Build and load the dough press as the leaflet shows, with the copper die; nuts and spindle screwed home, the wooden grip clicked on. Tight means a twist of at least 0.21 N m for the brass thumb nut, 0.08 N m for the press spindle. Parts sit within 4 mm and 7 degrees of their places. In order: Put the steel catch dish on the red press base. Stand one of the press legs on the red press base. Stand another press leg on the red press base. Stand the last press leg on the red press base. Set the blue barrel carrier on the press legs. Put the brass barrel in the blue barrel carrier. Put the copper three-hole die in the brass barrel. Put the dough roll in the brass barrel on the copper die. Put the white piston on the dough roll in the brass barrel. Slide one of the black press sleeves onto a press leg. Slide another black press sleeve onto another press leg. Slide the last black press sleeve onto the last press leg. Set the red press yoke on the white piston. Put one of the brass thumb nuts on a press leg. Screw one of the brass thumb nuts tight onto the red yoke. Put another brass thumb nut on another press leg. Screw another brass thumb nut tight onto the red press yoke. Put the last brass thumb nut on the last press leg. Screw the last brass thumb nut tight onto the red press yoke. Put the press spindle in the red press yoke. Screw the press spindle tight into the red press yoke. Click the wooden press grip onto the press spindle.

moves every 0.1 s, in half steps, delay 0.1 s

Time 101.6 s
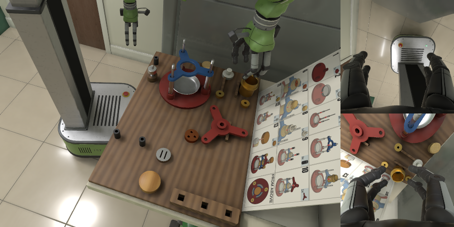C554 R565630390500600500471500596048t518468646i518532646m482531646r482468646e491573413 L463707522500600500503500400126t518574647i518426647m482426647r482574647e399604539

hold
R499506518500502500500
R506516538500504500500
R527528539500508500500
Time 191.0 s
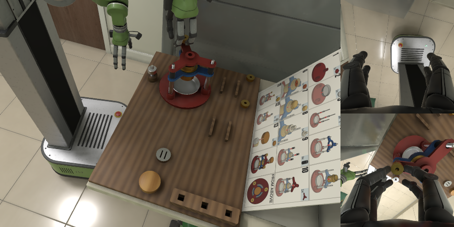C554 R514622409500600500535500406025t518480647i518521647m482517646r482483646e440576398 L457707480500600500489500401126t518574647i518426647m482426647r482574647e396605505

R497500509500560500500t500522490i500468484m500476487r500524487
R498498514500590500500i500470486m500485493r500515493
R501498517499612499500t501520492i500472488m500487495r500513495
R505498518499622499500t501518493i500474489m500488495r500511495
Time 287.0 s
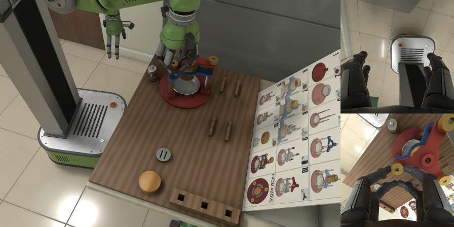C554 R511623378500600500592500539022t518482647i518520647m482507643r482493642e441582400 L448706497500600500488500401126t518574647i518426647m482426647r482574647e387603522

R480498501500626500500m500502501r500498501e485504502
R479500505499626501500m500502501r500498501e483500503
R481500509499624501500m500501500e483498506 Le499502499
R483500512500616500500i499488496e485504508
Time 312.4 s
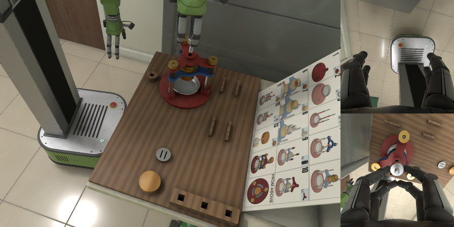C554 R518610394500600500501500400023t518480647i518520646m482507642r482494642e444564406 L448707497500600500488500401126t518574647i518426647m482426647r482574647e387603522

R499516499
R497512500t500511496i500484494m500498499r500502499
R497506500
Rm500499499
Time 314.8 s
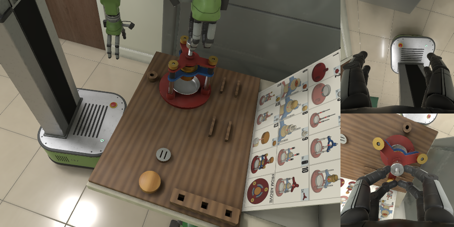C554 R527613394500600500507500600024t518481647i518520646m482507642r482493642e454572405 L448707497500600500488500401126t518574647i518426647m482426647r482574647e387604522

R489500482500624500500e494504495
R487500485500624500500t500511496i499483494m500497499r500503499e491502495
R484500488500624500500t500512495i499481493m500495498r500504498e487502496
R480498492499624499500t500513495i499481493r500505498e486504498
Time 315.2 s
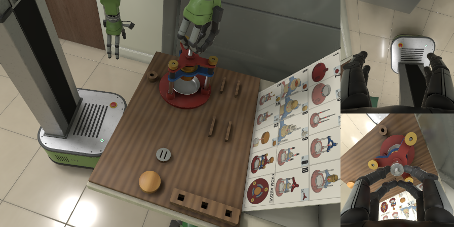C554 R524613390500600500588500548023t518480646i518520646m482507642r482494642e452573403 L448706497500600500488500401126t518574647i518426647m482426647r482574647e387604522

R480500495499624499500i499481493e484502499
R480500501500624500500i499481493m500495498e482498502 Le503498500
R480498504500624500500i499481493e486504503
R482498508500624500500t500514495i499481493r500505498e489514506
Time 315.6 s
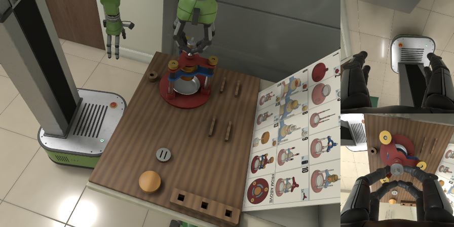C554 R521613390500600500593500462023t518480646i518519646m482506642r482494642e448573404 L448707497500600500488500401126t518574647i518426647m482426647r482574647e387603522

R486500509500598500500i499481493e494518503 Le499500501
R493498504500552500500
hold
hold
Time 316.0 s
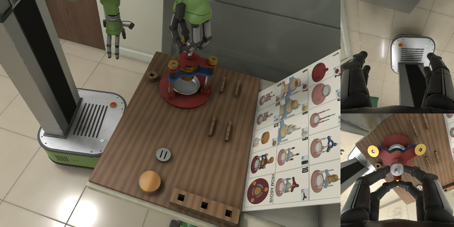C554 R519613391500600500567500425023t518480646i518519646m482507642r482494642e447576404 L448707497500600500488500401126t518574647i518426647m482426647r482574647e387603522

Rt500513495i499482493m500496498r500504498
R500500500500496500500t500507498i500491497m500498499r500502499
R500500500500490500500t500501500i500499500m500499500r500501500
R501500499500474500500t500499500i500501500m500501500r500499500
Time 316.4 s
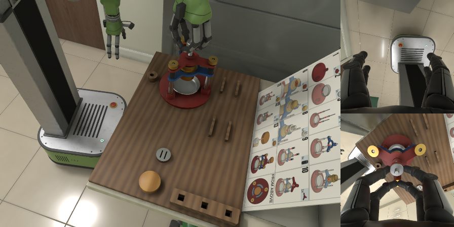C554 R519613391500600500568500427024t518480647i518519646m482507642r482494642e448576404 L448707497500600500488500401126t518574647i518426647m482426647r482574647e387603522

R504500496500456500500t500499500i500502500m500502500r500498500
R508500494500430500500t500498500i500502500m500502500r500497500
R511498494500400500500t500497500i500503500m500503500r500497500
R514498497500382500500t500495499i500504500m500511502r500489502
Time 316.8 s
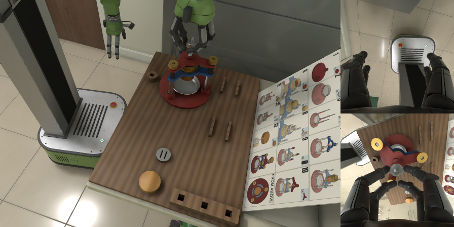C554 R521614390500600500591500458029t518477647i518522646m482509642r482492642e448574404 L448707497500600500488500401126t518574647i518426647m482426647r482574647e387603522

R515498498501376499500t500497499i500502500m500513503r500487503
R516498504501374499500t500499500i500501500m500512503r500488503e508470500 Le500502500
R514498508500374500500t500501500m500508502r500492502e509468503 Le500504500
R513498512500374500500i500501500r500495501e507472504
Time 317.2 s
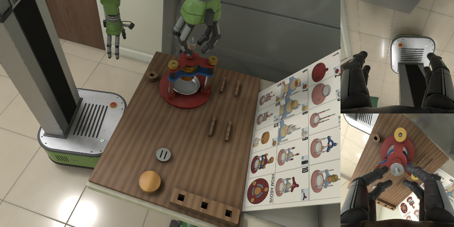C554 R524614390500600500590500544035t518474646i518524646m482521645r482479645e450569403 L448706497500600500488500401126t518574647i518426647m482426647r482574647e387603522

R510498515500376500500t500501500m500503501r500497501e506474505 Le504498498
R506500517501376499500e502476507 Le501500499
R502500518501374499500e497478509 Le500504500
R498498520500374500500e495482509 Le500504500
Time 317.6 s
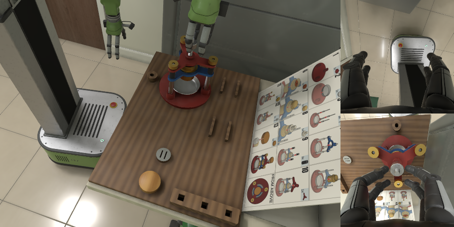C554 R527614393500600500521500598034t518475646i518525646m482525646r482476646e452563404 L448707497500600500488500401126t518574647i518426647m482426647r482574647e387603522

R494498519499376499500e495494509
R489498517500376500500e492504506
R486498515500376500500e489506506
R485498513500374500500e487506505
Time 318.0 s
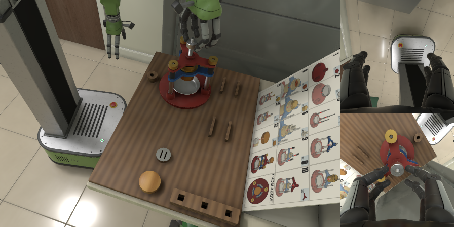C554 R526613397500600500437500578034t518475646i518525646m482525646r482475646e450561406 L448707497500600500488500401126t518574647i518426647m482426647r482574647e387604522

R482498511500374500500e486508503
R479498505500374500500e485510502 Le503496500
R479500499500374500500e484514499
R479500497501374501500e487510499
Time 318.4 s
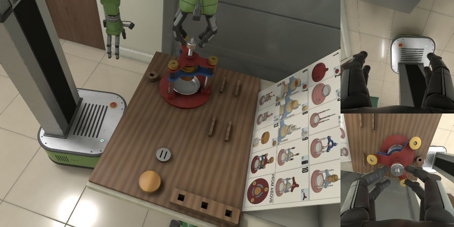C554 R522613398500600500400500499034t518475646i518525646m482525646r482475646e447563407 L448706497500600500488500401126t518574647i518426647m482426647r482574647e387604522

R480500492501374501500e489510498
R484496488500376500500e490508496 Le503496500
R485500486500374500500e493512496
R490498485500374500500e494504495
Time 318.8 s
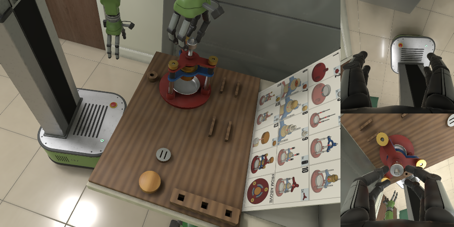C554 R519613396500600500448500415034t518475646i518525646m482525646r482475646e444566406 L448706497500600500488500401126t518574647i518426647m482426647r482574647e387603522

R492502482500374500500e497500494
R497498483500402500500
R497500492500450500500
R499498499500486500500
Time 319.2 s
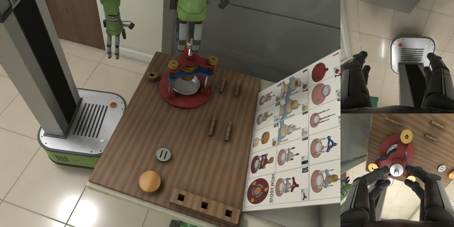C554 R518614393500600500510500401034t518475646i518525646m482525646r482475646e443565406 L448707497500600500488500401126t518574647i518426647m482426647r482574647e387603522

hold
hold
R496498502t500504500i500495500m500495500r500504500
hold
Rt500504500r500504500
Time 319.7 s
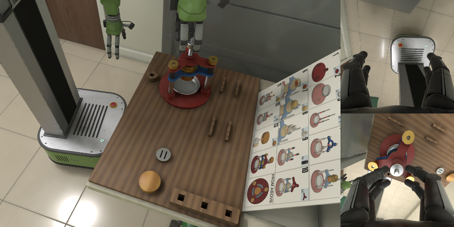C554 R518613393500600500512500401033t518476646i518525646m482524646r482476646e443565406 L448707497500600500488500401126t518574647i518426647m482426647r482574647e387603522

R497498500500502500500t500504500i500495500m500495500r500504500
R497498500500506500500t500499500i500500501r500504500
R499500501500512500500t500506498i500491497m500492497r500507498
R499500504500534500500t500517493i500476490m500478490r500521491
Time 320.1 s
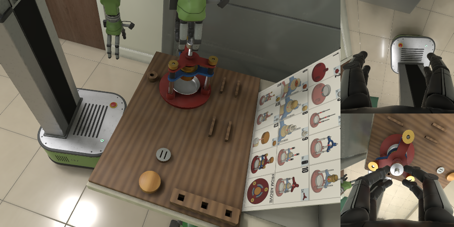C554 R518613394500600500510500401027t518478647i518521647m482518647r482481646e443565406 L448707497500600500488500401126t518574647i518426647m482426647r482574647e387603522

R499498510500560500500t500527488i500464481m500468482r500532482
R501498514499590499500t500526487i500464480m500473484r500528484
R503498517499612499500t500526488i500465481m500481489r500520489
R508498515500622500500t500524490i500467484m500483492r500517491
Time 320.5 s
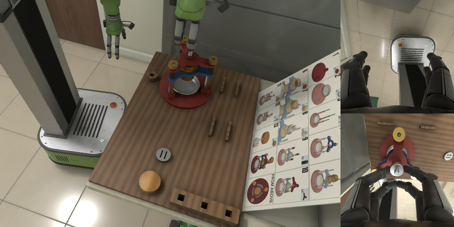C554 R518614395500600500471500404023t518481646i518519646m482504640r482494641e444567406 L448707497500600500488500401126t518574647i518426647m482426647r482574647e387603522

R512498514500624500500t500522491i500468485m500485493r500516493
R515498511500626500500t500521491i500470486m500486493r500515493
R516498507499626499500t500520492i500471487m500487494r500514494
R516498501499624499500t500518493i500473488m500489495r500512494e520508499
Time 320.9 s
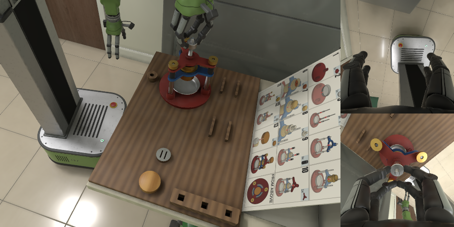C554 R521614398499600500407500462023t518481646i518519646m482504641r482494642e447572407 L448707497500600500488500401126t518574647i518426647m482426647r482574647e387603522

R517498497500624500500t500517494i500475489m500491496r500510495e518498498
R515498492501624499500t500516494i500477490m500492496r500508496e517496497
R515498490499626499500t500515495i500478492m500493497r500507497e517502494 Le499502501
R511498485499626499500t500514495i500479492m500495497r500506497e513500495
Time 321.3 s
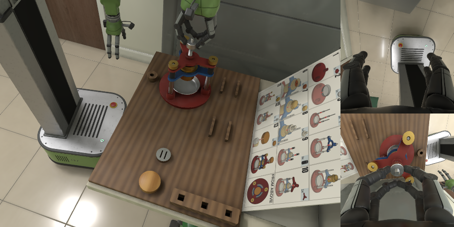C554 R524614398500600500413500548023t518481646i518520646m482505642r482494642e451573406 L448707497500600500488500401126t518574647i518426647m482426647r482574647e387604522

R508498483500626500500t501513496i500480493m500496498r500505498e512502492 Le501496499
R504498481500624500500t501512496i500481493m500497499r500504498e508502491
R501498482500624500500t501511496i500483494m500498499r500503499e505502491
R495500482500626500500t500510496i500484494m500499499r500501499e500500492
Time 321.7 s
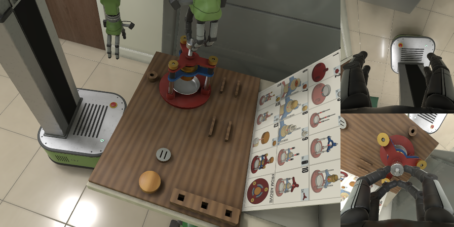C554 R527614395500600500483500599024t519481647i518520647m482506642r482493642e454573405 L448707497500600500488500401126t518574647i518426647m482426647r482574647e387603522

R492498482500626500500t500509497i500485495m500499500e496500493
R488498483500626500500i500486495m500500501r500499500e493502493
R484500485500624500500i500485495m500499500r500501500e491504495
R483500489500624500500e487500496
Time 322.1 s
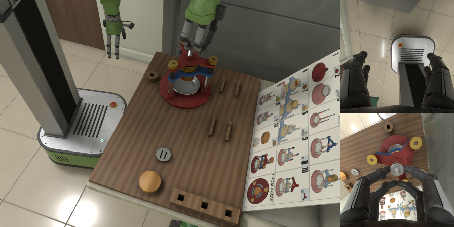C554 R526614391500600500567500574024t519480647i518520647m482506643r482492643e453573403 L448707497500600500488500401126t518574647i518426647m482426647r482574647e387603522

R480498492500626500500e483498501 Le504498498
R479498497500626500500e482498502 Le501502499
R479500502500624500500e485502502
R480498506499624501500t500509497i500487495m500501500r500500499e486504503
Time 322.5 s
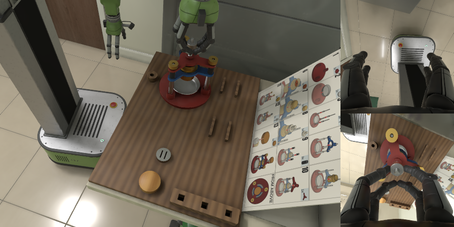C554 R522614390500600500600500495024t519480647i518520647m482506643r482492643e449573403 L448707497500600500488500401126t518574647i518426647m482426647r482574647e387603522

R483498509500616500500r500499500e489508506
R489500506500576500500
R494498503500530500500i500486495m500499499r500501500
Rt500511496i500485495m500497499r500503499
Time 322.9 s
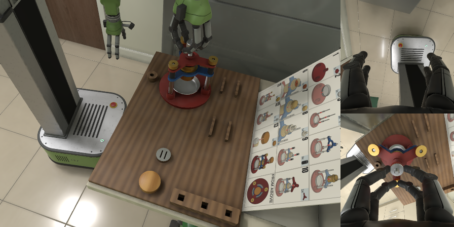C554 R519614391500600500569500427024t519480647i518520647m482507643r482492643e447575404 L448707497500600500488500401126t518574647i518426647m482426647r482574647e387603522

R497498500500500500500i500484494
Rt500508497i500488496m500498499r500502499
R499498499500494500500t500503499i500496499m500500499r500501500
R500498497500484500500t500499500i500501500m500501500r500499500
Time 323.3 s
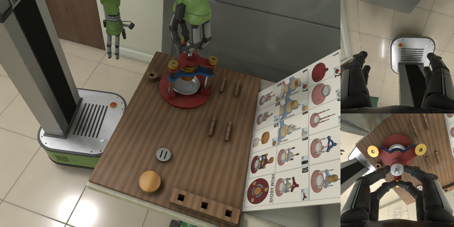C554 R519614391500600500567500426024t519480647i518520647m482506642r482493643e447575404 L448707497500600500488500401126t518574647i518426647m482426647r482574647e387603522

R501500496500466500500t500499500m500502500r500498500
R504500496500444500500t500498500i500502500m500503501r500497501
R510498495500414500500t500498500i500502500m500503501r500496501
R514498494500390500500t500495500i500505500m500508502r500491502
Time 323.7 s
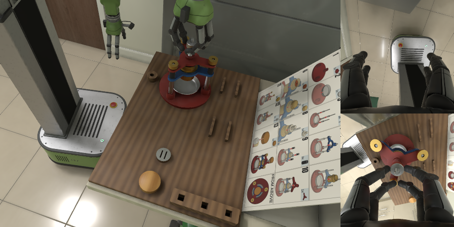C554 R520614390499600500586500450029t519478647i518522647m482509643r482491643e447574404 L448707497500600500488500401126t518574647i518426647m482426647r482574647e387603522

R517498497501378499500t500498500m500512503r500489502
R517500502501376499500i500502500m500512503r500489503
R516498507499374499500m500510502r500492502e509470503 Le500502500
R513498509499374499500r500495501e507470504
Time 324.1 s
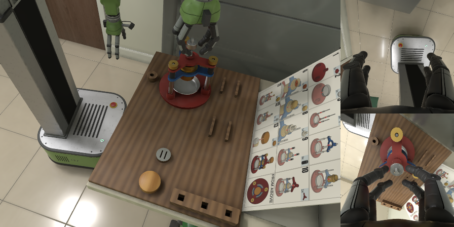C554 R524614390500600500594500533035t519475647i518526647m482520646r482479646e450569403 L448707497500600500488500401126t518574647i518426647m482426647r482574647e387603522

R510498512500374500500e506472505 Le503498500
R508498515500376500500r500498500e506474505 Le501500499
R505498518500376500500m500501500e502476507 Le500504500
R501498520500374500500
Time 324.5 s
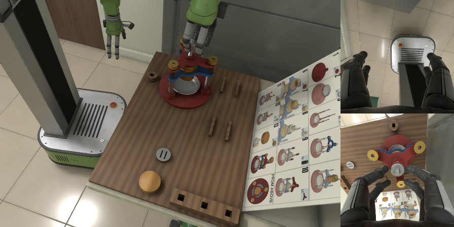C554 R526614392500600500533500595035t519475647i518526647m482524646r482476646e451563404 L448707497500600500488500401126t518574647i518426647m482426647r482574647e387603522

R495498520500374500500e496492507
R491498519500374500500e493502507
R488498516500376500500e492506506
R486498515500376500500e489506506
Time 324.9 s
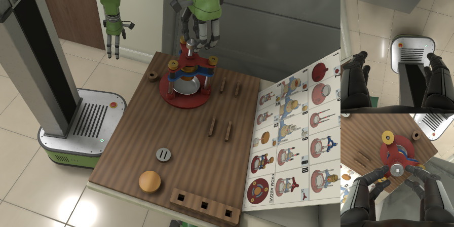C554 R526614396500600500446500584035t519475647i518526647m482525646r482475646e450561406 L448707497500600500488500401126t518574647i518426647m482426647r482574647e387603522

R482500511501374501500e487508505
R480498506501374501500e485506502
R479500502500374500500e483508501
R480498498500374500500e483512501
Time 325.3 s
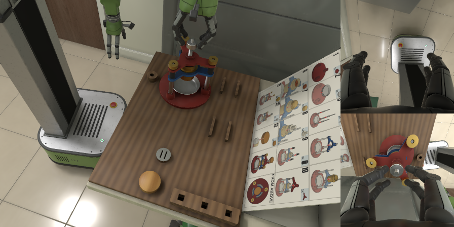C554 R523614398500600500401500510035t519475647i518526647m482525646r482475646e447562407 L448706497500600500488500401126t518574647i518426647m482426647r482574647e387604522

R480500495500374500500e487514499 Le499502501
R481498491500374500500e489514498 Le500498500
R484498488500374500500e490508496
R487500485501376501500e494502495
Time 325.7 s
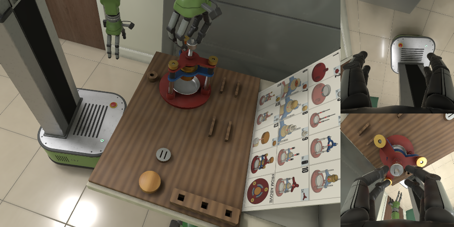C554 R519614397500600500430500428035t519475647i518526647m482525646r482475646e444565407 L448706497500600500488500401126t518574647i518426647m482426647r482574647e387604522

R492500482500374500500e498500493
R495498482500382500500e498496493
R497498489500424500500
R498498496500470500500
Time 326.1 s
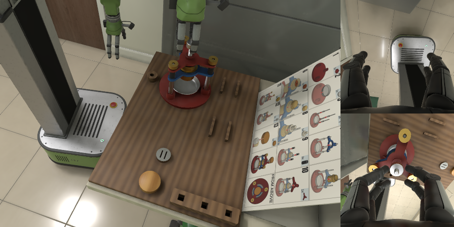C554 R518614393500600500510500401035t519475647i518526647m482525646r482475646e443565406 L448707497500600500488500401126t518574647i518426647m482426647r482574647e387603522

R497500500
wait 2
R497498500
Rt500506499i500494499m500496500r500504500
hold
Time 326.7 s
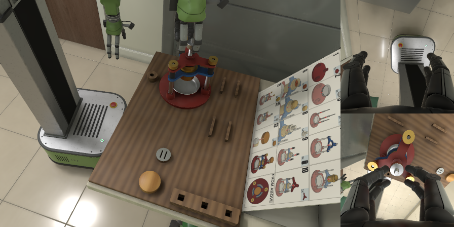C554 R518614393500600500513500401035t519475647i518525647m482525646r482475646e443565406 L448707497500600500488500401126t518574647i518426647m482426647r482574647e387603522

R497498500500502500500t500506500i500494500
Rt499500500i500495500m500496500r500504500
R497498500500504500500t500499500i500501500m500496500r500504500
R497500500500506500500t500506498i500493498m500495499r500506499
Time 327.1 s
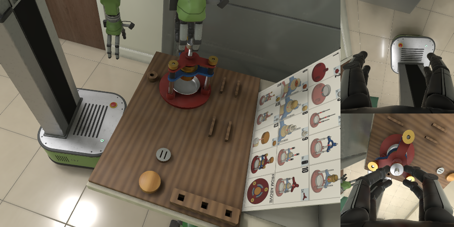C554 R518614393500600500512500401027t518478647i518521647m482520646r482480646e443565406 L448707497500600500488500401126t518574647i518426647m482426647r482574647e387603522

R497500503500522500500t500518493i500478491m500481492r500519492
R497498509500546500500t500528487i500465482m500469483r500531483
R500498511500576500500t500528486i500464480m500471483r500529483
R503498514499602499500t500526489i500466483m500482491r500518491
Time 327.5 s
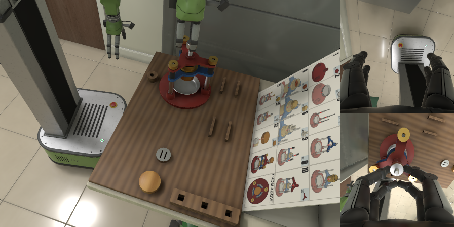C554 R518614395500600500488500401023t518481646i518519646m482505640r482495640e443566406 L448707497500600500488500401126t518574647i518426647m482426647r482574647e387603522

R508498515499618499500t500524490i500468485m500485493r500515493
R510498515500624500500t500522491i500470486m500487494r500513494
R513498509500626500500t500521492i500472488m500489495r500511495
R516498507500626500500t500519493i500474489m500491496r500509496
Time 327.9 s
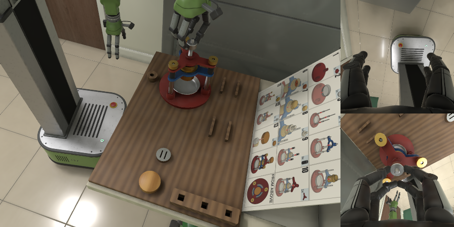C554 R520614398499600500418500442022t518481646i518519646m482505641r482495641e445570407 L448707497500600500488500401126t518574647i518426647m482426647r482574647e387603522

R517498502499626499500t500517494i500476490m500493497r500507497
R515498498499626499500t501516494i500478491m500494497r500505497e520510499
R514498494499626499500t501514495i499480493m500497499r500503499e515500498
R514500491500624500500t501513495i499482493m500499499r500501499e515496495
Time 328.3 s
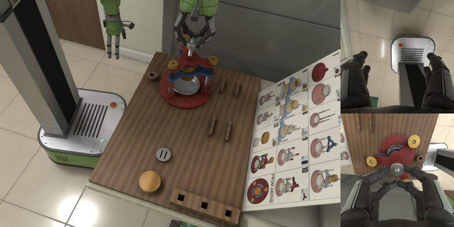C554 R524614398500600500404500528023t518481647i518520647m482506642r482494642e450573407 L448707497500600500488500401126t518574647i518426647m482426647r482574647e387603522

R512500487500624500500t500512496i499484494m500499500r500501500e517502494 Le500500500
R508498483500626500500t500511496m500501500r500499500e511502494
R505498480500626500500i499485495e508502494
R502500480500626500500i499485495e504500493
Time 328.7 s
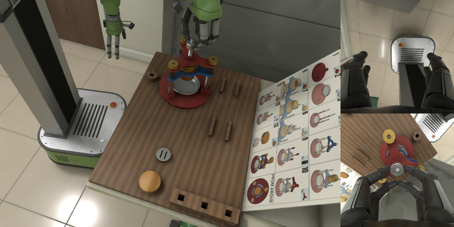C554 R526614396500600500462500592024t518481647i518520647m482507642r482493642e453573406 L448707497500600500488500401126t518574647i518426647m482426647r482574647e387603522

R496498480499626499500i499485495e500500494
R492498482499624499500e497500494
R488500483500624500500i499484494m500499500r500502500e494502495
R485500484500626500500e491502495
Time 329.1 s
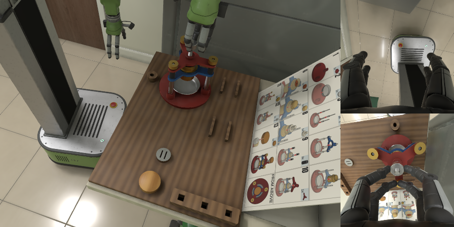C554 R526614392500600500548500588024t518481647i518520647m482508642r482492642e453573404 L448707497500600500488500401126t518574647i518426647m482426647r482574647e387604522

R481498488500624500500e488502495
R480498492500624500500e487504496
R479500497500626500500e486502501
R479498499500626500500t500510497i499485495r500499500e482498502 Le503500500
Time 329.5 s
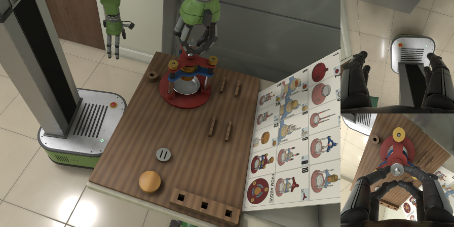C554 R523614390500600500599500517024t519481647i518520647m482508642r482493643e451574403 L448707497500600500488500401126t518574647i518426647m482426647r482574647e387603522

R480498504500624500500e485502502
R481500509500624500500i499485495m500501500e486510506
R486500509500598500500i499486495e492512506
R493498504500552500500i499486495e497508503
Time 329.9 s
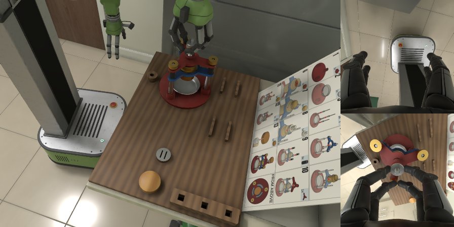C554 R519614391500600500576500435024t518481647i518520647m482508642r482492643e447575404 L448707497500600500488500401126t518574647i518426647m482426647r482574647e387603522

Ri499486495r500499500e500502503
Ri499486495
Rt500510496i499486495
R499500499500496500500t500505498i499493498
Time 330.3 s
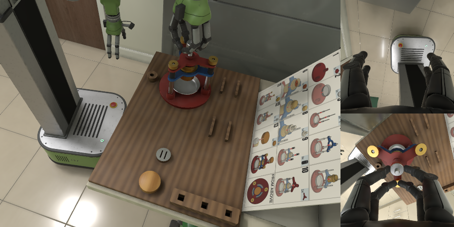C554 R519614391500600500567500426024t518480647i518520647m482508643r482491643e447576404 L448707497500600500488500401126t518574647i518426647m482426647r482574647e387604522

R499500499500490500500t500501500i500500501r500501500
R500498497500476500500t500499500i500501500m500501500r500499500
R503498494500456500500t500499500i500502500m500502500
R508500494500430500500t500498499i500502499m500503500r500497500
